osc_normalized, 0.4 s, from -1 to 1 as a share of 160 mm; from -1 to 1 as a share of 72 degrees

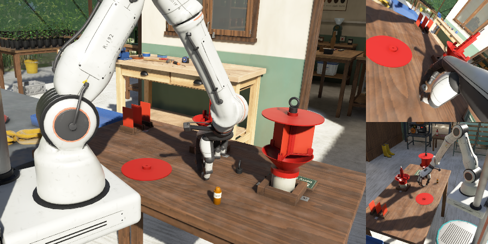R 527 49 888, 2 5 -100, 50 86 5, 36, tips 22 38 176, 33 96 178, 9 96 177, -14 57 92, -30 55 83. Base. Camera -193 -709 1392, 60 74 -31, 78 -62 4

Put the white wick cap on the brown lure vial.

[0.000, 0.000, -0.042, 0.000, 0.000, 0.000, 0.36, -0.005, -0.013, 0.003, 0.000, 0.000, 0.000, 0.000, 0.000, 0.000, 0.000, 0.000, 0.000, 0.000, 0.000, 0.000, 0.000, 0.000, 0.000]
